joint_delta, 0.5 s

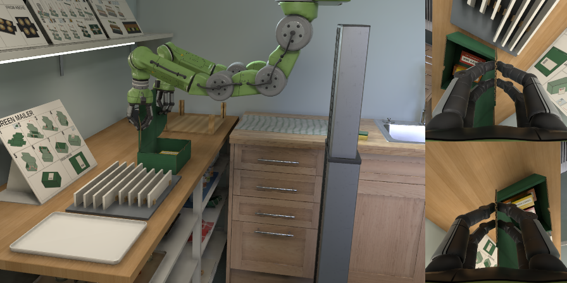R joints -4 23 43 45 136 134 -18, 637 -137 1073, 9 11 -99, -90 44 -3, 0, tips 18 -5 146, 18 7 146, -18 7 146, -18 -5 146. L joints -4 23 46 43 136 134 -18, 636 137 1074, 9 -11 -99, 89 45 3, 0, tips 18 5 145, 18 -7 145, -18 -7 145, -18 5 145. Torso joints 847. Base. Camera 47 1719 1477, 18 -95 -27, -98 -20 2

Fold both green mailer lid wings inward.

R476457490587457521786501t500529480i500460470m500458468r500541468 L475456493588455524783500t500472481i500539471m500539470r500461470 B500500500
